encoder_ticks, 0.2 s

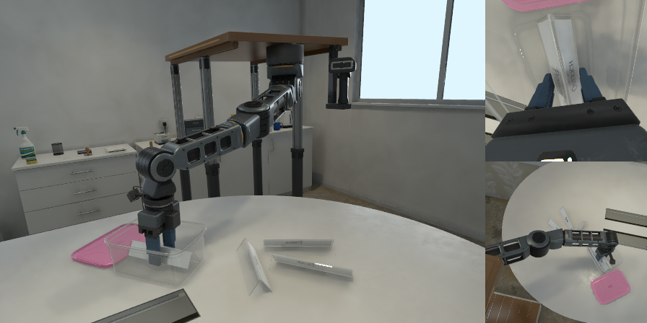R joints 46 78 85 29 -83 -81 -114, 662 -654 27, -6 -4 -100, -62 78 1, 47. Torso joints 431. Camera 1331 -799 408, -84 48 -24, 50 86 -4
2577,2933,3012,2379,1103,1131,752,47,431

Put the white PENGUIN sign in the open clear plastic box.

2578,2933,3012,2377,1103,1131,755,58,431
